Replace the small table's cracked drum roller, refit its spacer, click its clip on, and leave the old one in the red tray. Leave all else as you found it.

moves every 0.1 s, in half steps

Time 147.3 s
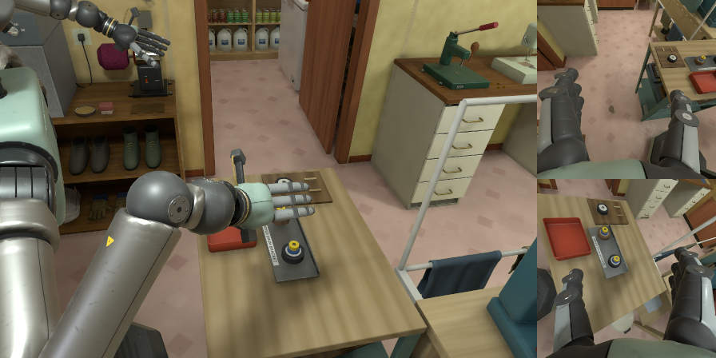C537 R505621390539560570589457487126t500425645i523574647m500574647r477574647e441620294 L414610562586551504504502400126t500576645i523426647m500426647r477426647e293547515

R498498499 L498498499
B500497494
B500491480
B499482463
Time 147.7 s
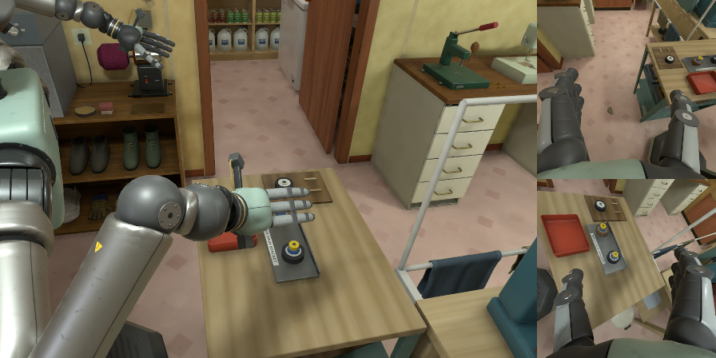C537 R505620383542560568589457484126t500425645i523574647m500574647r477574647e438620291 L421610559586551501500501400126t500576645i523426647m500426647r477426647e297547515

B499475449
B499471440
B499472441
B499475449
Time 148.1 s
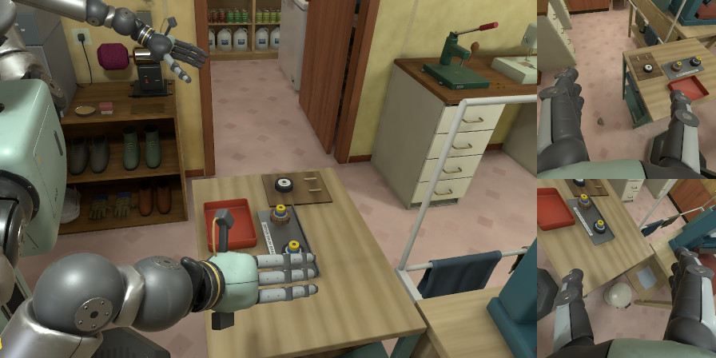C537 R503621346553560560585457468126t500425645i523574647m500574647r477574647e422620269 L450610533585551486483502402126t500576645i523426647m500426647r477426647e319547513

B499482463
B499492482
hold
hold
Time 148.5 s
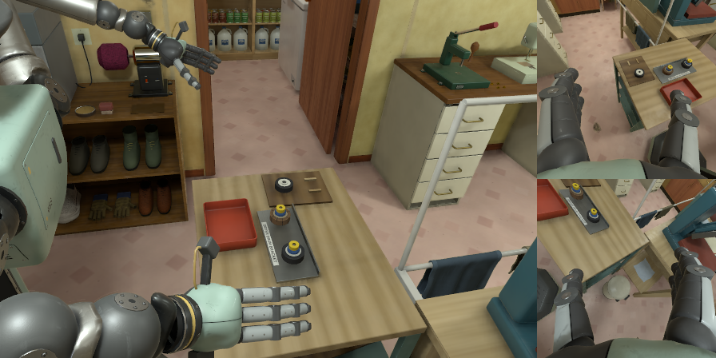C537 R500620337556560557583457465126t500425645i523574647m500574647r477574647e413620260 L456610526584551482478502402126t500576645i523426647m500426647r477426647e327547511

hold
hold
hold
hold
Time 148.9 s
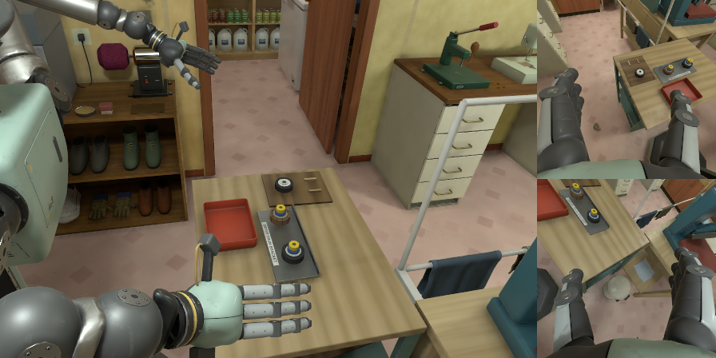C537 R500621337556560557583457464126t500425645i523574647m500574647r477574647e413620261 L457610526584551482478502402126t500576645i523426647m500426647r477426647e327547511

hold
hold
hold
R498494499 L498494499
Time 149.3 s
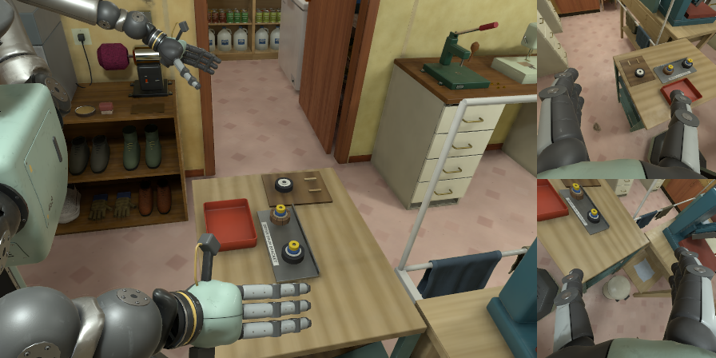C537 R500621337556560557583457465126t500425645i523574647m500574647r477574647e413620261 L456610526584551482478502402126t500576645i523426647m500426647r477426647e327547511

R498482499e500482500 L498482499e500484500
R498468499e500468500 L498468499e502468501
R498456499e500458500 L497456501e500458500
R496448500e503452499 L496448500e499458497
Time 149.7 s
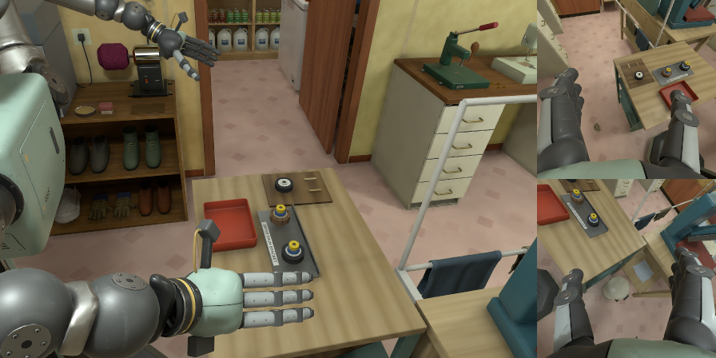C537 R500613337556560557583457465126t500425645i523574647m500574647r477574647e414614261 L456602526584551482478502402126t500576645i523426647m500426647r477426647e327542511

R497450501e503454499 L498452499e499458497
R498456499e502458501 L498458499e500460500
R498462499e500462500 L498460499e501462503
R498460499e500460500 L498458499e499460502
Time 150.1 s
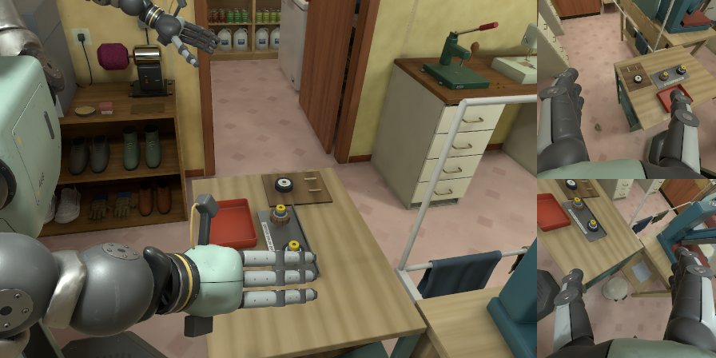C537 R500603337556560557583457465126t500425645i523574647m500574647r477574647e414604261 L456593526584551482478502402126t500576645i523426647m500426647r477426647e327533511

R497460501e500460500 L498460499e502458501
R497458501e500458500 L496460500e502458501
R498456499e500458500 L496458500e500458500
R496458498e500458500 L498456499e500460500
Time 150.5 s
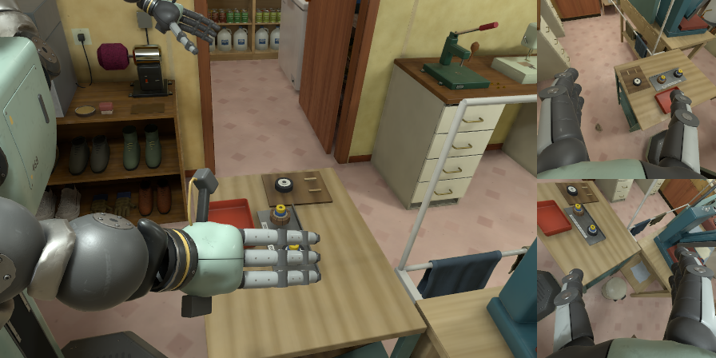C537 R500594337556560557583457465126t500425645i523574647m500574647r477574647e414596261 L456584526584551482478502402126t500576645i523426647m500426647r477426647e327524511

R496460498e500460500 L498458499e502460501
R497460501e500460500 L497460501e502460501
R497462501e500462500 L497464501e501462503
R497470501e496468500 L498472499e504464506
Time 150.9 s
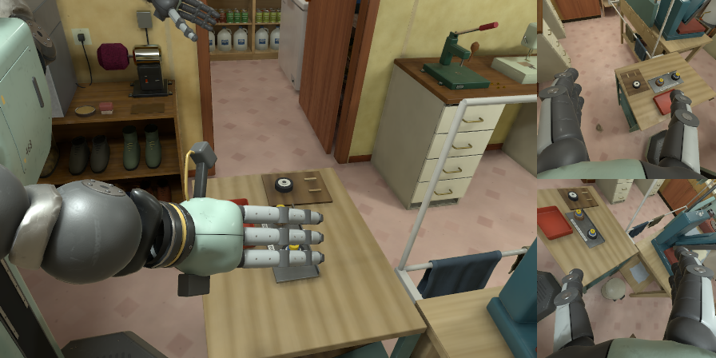C537 R500586337556560557583457465126t500425645i523574647m500574647r477574647e414587261 L456576526584551482478502402126t500576645i523426647m500426647r477426647e327515511

L498486499e502478505
R498496499
hold
hold
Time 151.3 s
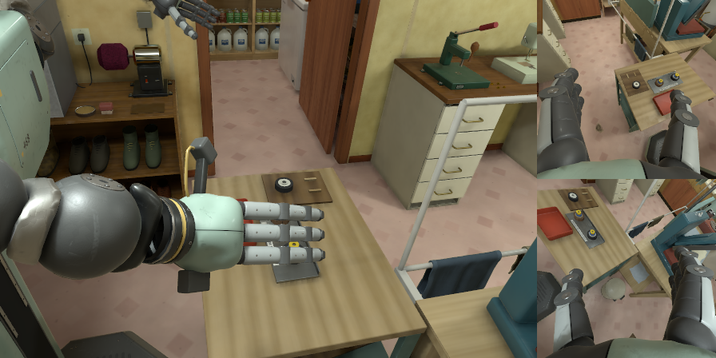C537 R500586337556560557583457465126t500425645i523574647m500574647r477574647e413585261 L457575526584551482478502402126t500576645i523426647m500426647r477426647e328512511

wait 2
Li500497499r500497499
Li500488494r500488494
Li500482490r500482490
Li500481489r500481489
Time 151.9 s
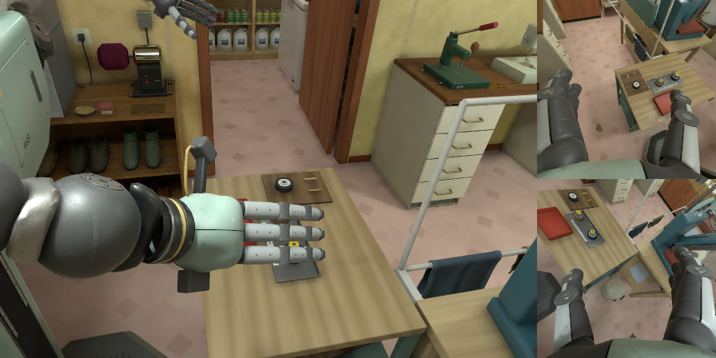C537 R500586337556560557583457465126t500425645i523574647m500574647r477574647e413585261 L457575526584551482478502402126t500576645i523416642m500426647r477416642e327512511

Li500486491r500486491
Li500490492r500490492
Li500492494r500492494
hold
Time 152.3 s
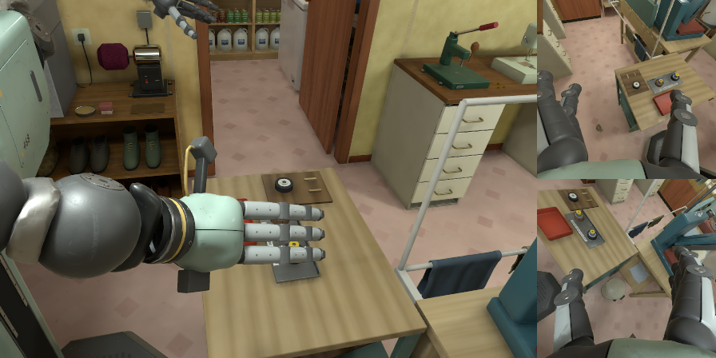C537 R500586337556560557583457465126t500425645i523574647m500574647r477574647e413585261 L457575526584551482478502402126t500576645i523400631m500426647r477400631e327512511

Lt500499500m500501500
R504504506503500497500 L504508491494498500500t500495500m500505500e498516516
R512514513507500492500 L512522481487498499500t500492500m500508500e496538535
R525526523512500486500 L524540467479496498500t500490500m500510500e509548551
